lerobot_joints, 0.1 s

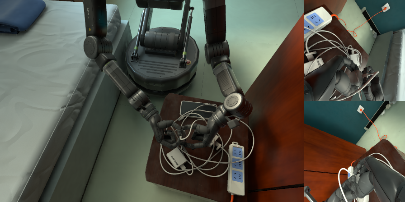R joints 73 -2 -68 55 55 -1 96, 679 222 518, 5 100 5, 92 -3 -40, 0, tips 21 37 106, 19 56 109, 6 45 63, -10 43 56, -22 42 51. L joints 48 15 11 82 56 -79 60, 667 224 490, 14 -96 -25, -65 -28 71, 35, tips 0 -18 123, 27 -64 127, 7 -71 127, -10 -43 56, -22 -42 51. Torso joints 17. Camera 887 205 1147, -47 -18 -87, -22 97 -8
{"right_j1.pos": 72.6, "right_j2.pos": -1.6, "right_j3.pos": -68.4, "right_j4.pos": 55.4, "right_j5.pos": 54.5, "right_j6.pos": -0.9, "right_j7.pos": 96.4, "right_grip.pos": 0, "right_thumb_x.pos": 20.6, "right_thumb_y.pos": 37.0, "right_thumb_z.pos": 106.1, "right_index_x.pos": 19.2, "right_index_y.pos": 56.3, "right_index_z.pos": 108.5, "right_middle_x.pos": 6.4, "right_middle_y.pos": 44.6, "right_middle_z.pos": 63.2, "right_ring_x.pos": -10.1, "right_ring_y.pos": 43.2, "right_ring_z.pos": 56.0, "right_little_x.pos": -22.0, "right_little_y.pos": 41.7, "right_little_z.pos": 50.8, "left_j1.pos": 48.4, "left_j2.pos": 15.1, "left_j3.pos": 10.9, "left_j4.pos": 81.8, "left_j5.pos": 55.8, "left_j6.pos": -78.8, "left_j7.pos": 60.3, "left_grip.pos": 36, "left_thumb_x.pos": 0.0, "left_thumb_y.pos": -17.8, "left_thumb_z.pos": 122.9, "left_index_x.pos": 27.1, "left_index_y.pos": -63.9, "left_index_z.pos": 126.5, "left_middle_x.pos": 6.7, "left_middle_y.pos": -71.4, "left_middle_z.pos": 127.4, "left_ring_x.pos": -9.8, "left_ring_y.pos": -42.8, "left_ring_z.pos": 56.0, "left_little_x.pos": -21.8, "left_little_y.pos": -42.2, "left_little_z.pos": 50.9, "t1.pos": 17.2}

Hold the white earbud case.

{"right_j1.pos": 72.0, "right_j2.pos": -1.8, "right_j3.pos": -68.3, "right_j4.pos": 55.2, "right_j5.pos": 54.3, "right_j6.pos": -1.0, "right_j7.pos": 96.2, "right_grip.pos": 0, "right_thumb_x.pos": 19.0, "right_thumb_y.pos": 52.7, "right_thumb_z.pos": 96.3, "right_index_x.pos": 21.8, "right_index_y.pos": 40.1, "right_index_z.pos": 97.2, "right_middle_x.pos": 6.4, "right_middle_y.pos": 44.7, "right_middle_z.pos": 63.1, "right_ring_x.pos": -10.2, "right_ring_y.pos": 43.1, "right_ring_z.pos": 55.9, "right_little_x.pos": -21.4, "right_little_y.pos": 41.7, "right_little_z.pos": 51.1, "left_j1.pos": 49.6, "left_j2.pos": 15.8, "left_j3.pos": 10.1, "left_j4.pos": 81.7, "left_j5.pos": 55.3, "left_j6.pos": -80.5, "left_j7.pos": 61.9, "left_grip.pos": 21, "left_thumb_x.pos": 17.7, "left_thumb_y.pos": -61.6, "left_thumb_z.pos": 109.0, "left_index_x.pos": 21.1, "left_index_y.pos": -42.4, "left_index_z.pos": 118.2, "left_middle_x.pos": 5.2, "left_middle_y.pos": -44.4, "left_middle_z.pos": 116.4, "left_ring_x.pos": -9.9, "left_ring_y.pos": -43.1, "left_ring_z.pos": 56.0, "left_little_x.pos": -21.3, "left_little_y.pos": -41.9, "left_little_z.pos": 51.1, "t1.pos": 17.3}
